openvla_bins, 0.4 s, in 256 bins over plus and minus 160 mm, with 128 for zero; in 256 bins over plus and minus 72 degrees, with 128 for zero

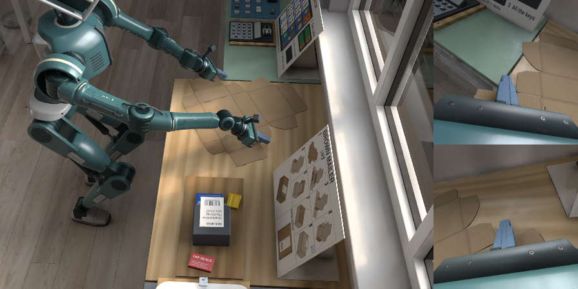R 189 -16 1854, 77 34 54, 12 76 -64, 0. L 30 -298 2092, 70 20 69, 38 70 -60, 0. Base. Camera 1417, 2 -66 -75

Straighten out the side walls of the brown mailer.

123 132 142 128 128 128 0 127 139 140 128 128 128 1 128 128 128
